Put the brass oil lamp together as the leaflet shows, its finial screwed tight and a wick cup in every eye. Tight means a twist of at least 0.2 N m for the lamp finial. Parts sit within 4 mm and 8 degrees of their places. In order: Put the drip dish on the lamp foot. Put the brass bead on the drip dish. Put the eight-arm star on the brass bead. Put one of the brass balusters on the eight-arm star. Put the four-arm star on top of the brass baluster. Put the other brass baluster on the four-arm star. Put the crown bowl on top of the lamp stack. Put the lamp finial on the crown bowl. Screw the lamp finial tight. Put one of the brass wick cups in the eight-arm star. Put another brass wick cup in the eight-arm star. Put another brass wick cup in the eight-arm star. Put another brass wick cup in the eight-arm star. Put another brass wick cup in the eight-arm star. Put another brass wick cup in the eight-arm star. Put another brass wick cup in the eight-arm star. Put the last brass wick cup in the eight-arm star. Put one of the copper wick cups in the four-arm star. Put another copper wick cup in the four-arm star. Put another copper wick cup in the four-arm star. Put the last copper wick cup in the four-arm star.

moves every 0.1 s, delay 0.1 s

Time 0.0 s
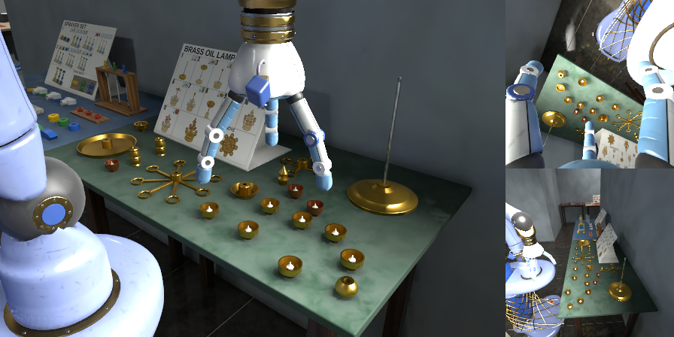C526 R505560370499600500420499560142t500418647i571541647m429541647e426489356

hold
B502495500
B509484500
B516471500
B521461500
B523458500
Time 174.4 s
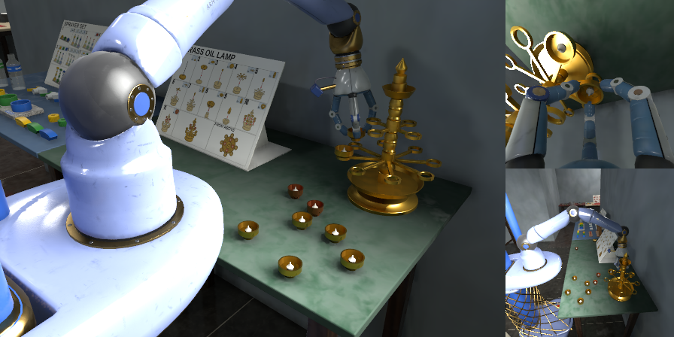C526 R563594484517597486518511598036t500475646i523513646m478513646e495504442

R500510500t500513495i482490491m518491492
R500507500
R500504500
hold
hold
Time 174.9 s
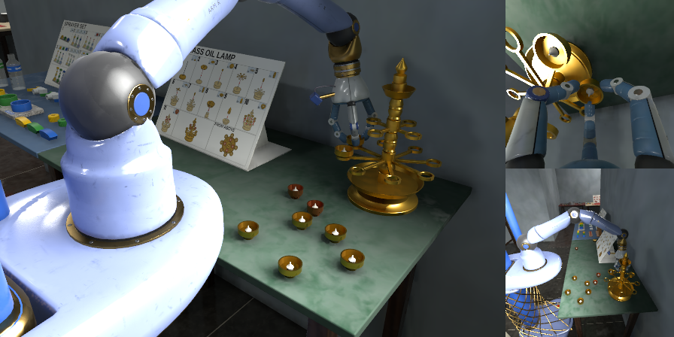C526 R562599484517597486518511598036t500474646i523513646m478513646e495506443

Rt500507498i491495497m509495497
Rt500501500i500500501m501500500
Rt500499500i501500500m499500500
Rt500499500i501501500m499501500
Rt500498499i501501499m499501499
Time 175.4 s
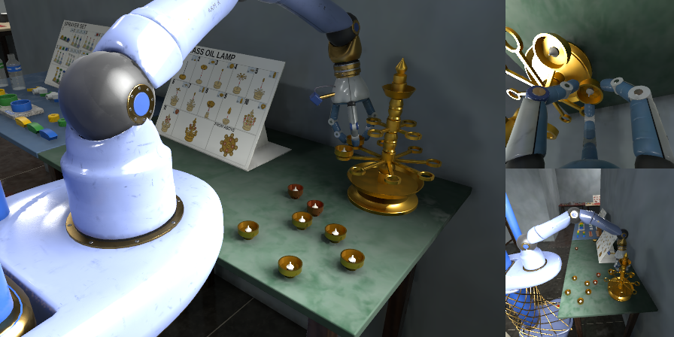C526 R562599484517598486518511598039t500473646i524513646m476513647e495506443

Rt500497500i502502500m499501500
R500500500t500492500i506504500m494504500
hold
Rm495503500
hold
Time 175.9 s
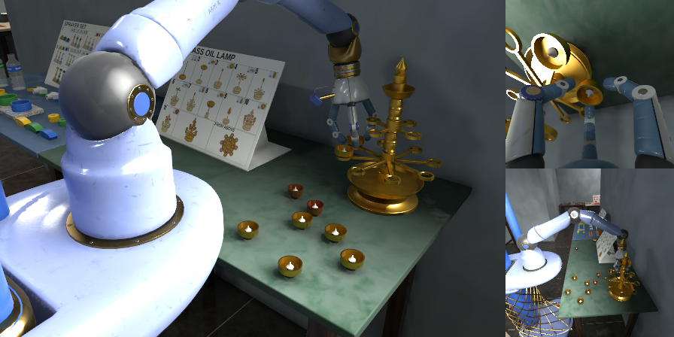C526 R562599484517597486518511598051t500466646i529517646m471516646e495506443

R499497500
R498492501
R496483501e493492499
R493473501500499500500e489485497
R486469495502496501500
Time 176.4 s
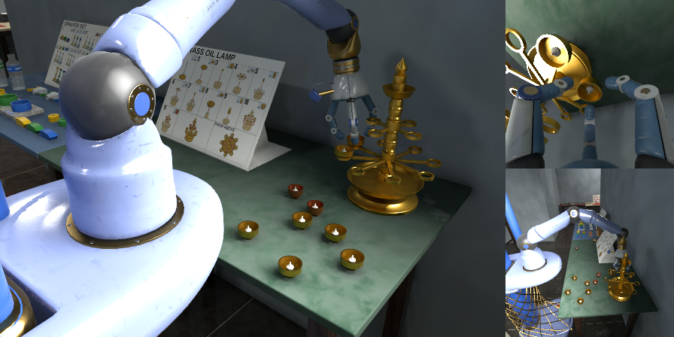C526 R562596484517597486518511598056t500464646i531518646m469518646e494504443

R478474484503492502500
R472483470505487503500
R469494457507482504500
R473503448507479506500
R481509443507478507500
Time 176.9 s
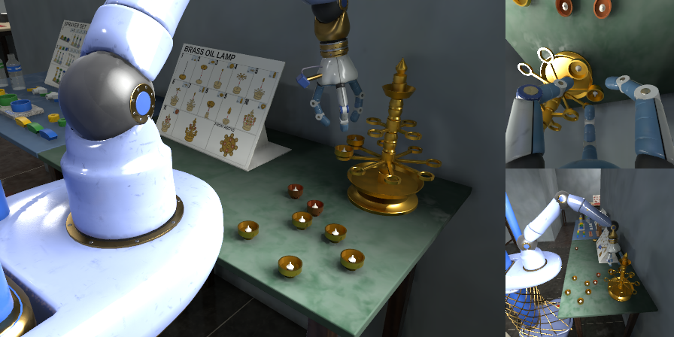C526 R550585473516599497498503600056t500464646i531518646m469518646e485482430

R491514441507478507500
R499516440506479508500
R502519440505479509500
R503523442505478509500
R501526448504480508500e532509471
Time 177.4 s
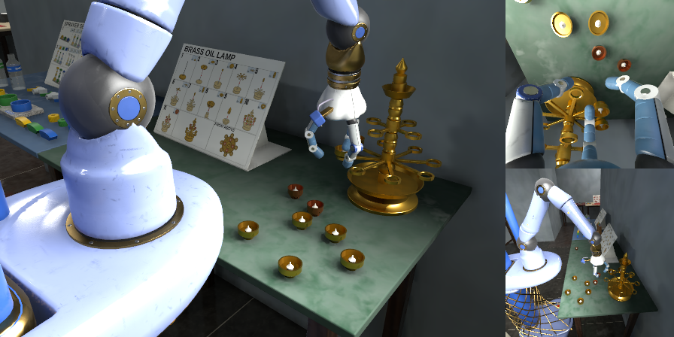C526 R544592443501599514460488591056t500464646i531518646m469518646e495471406

R498528456503484507500e529512479
R497528467502489505500
R497526478501494503500
R497521488
R498515495
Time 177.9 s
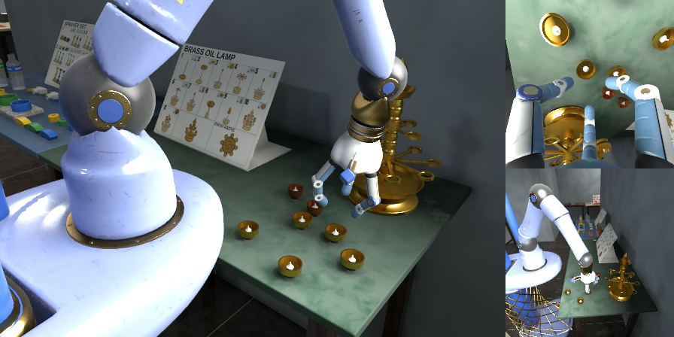C526 R543606422486597518440477577056t500464646i531518646m469518646e510477394

R499508499
hold
R500500500
hold
hold
R500503501500499500500
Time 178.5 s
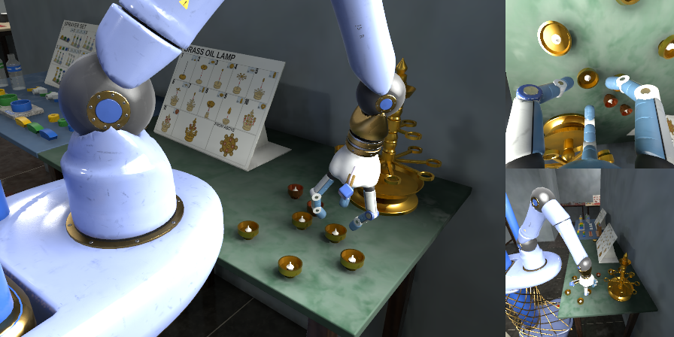C526 R542611421486597518440477577056t500464646i531518646m469518646e513479394

R499508501
R499514501500500500500
R498518502
R499518502
R499515501
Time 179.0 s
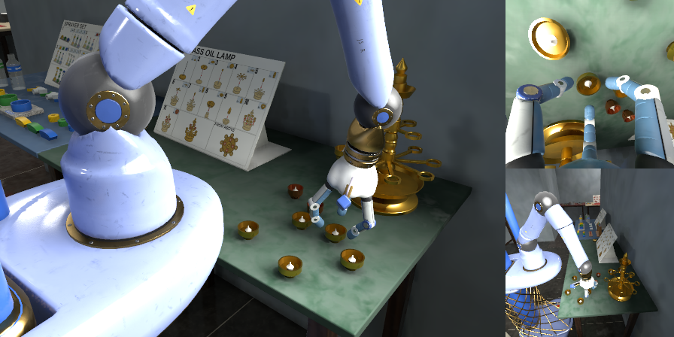C526 R542617422486597518440477577056t500464646i531518646m469518646e516483395

R499510500
R499506500
hold
R500501500
hold
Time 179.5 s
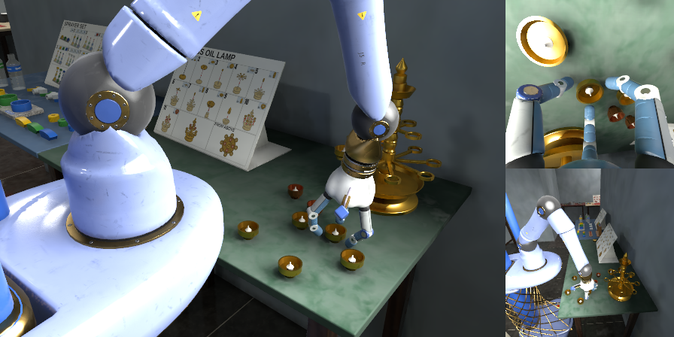C526 R542621422486597518440477577056t500464646i531518646m469518646e519486395

hold
Rt500501500i499499500m502499500
Rt500504500i497498500m504498500
hold
Rt500504501i497498501m504498501
Rt500504501i497498501m504498501
Rt500504500i496498500m504498500
Rt500505500i495498500m505497500
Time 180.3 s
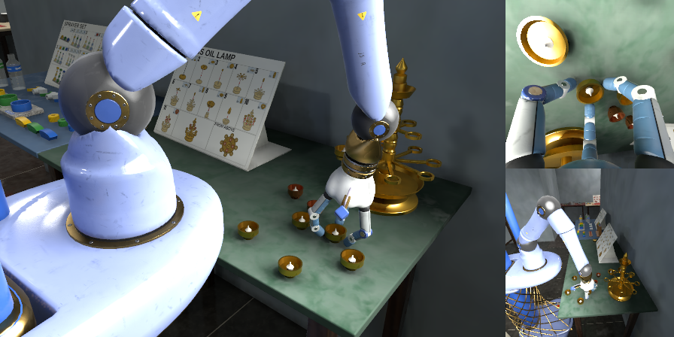C526 R542621422486597518440477577046t500469647i527515647m474515647e520486395

Rt500505500i495498500m505497500
Rt500502500i498499500m505497500
Rt500505498i493496497m507496497
Rt500511495i486492493m514492492
Rt500516493i480488490m520488489
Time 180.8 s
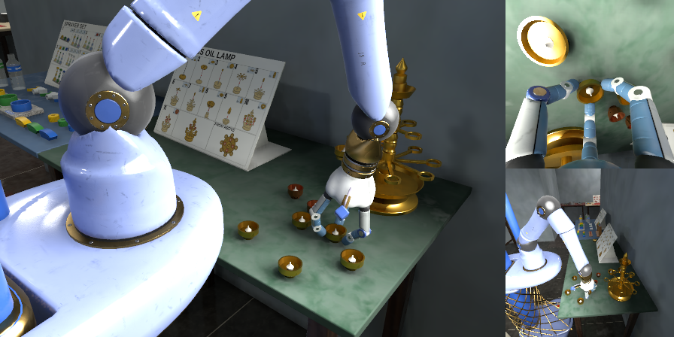C526 R542621422486597518440477577039t500473647i524514647m477513648e519486395

R500499500t500514494i481489491m519489490
R500494500m519490491
R500486500500501500500
R504475501500504500500m519491491
R509464503500509500500
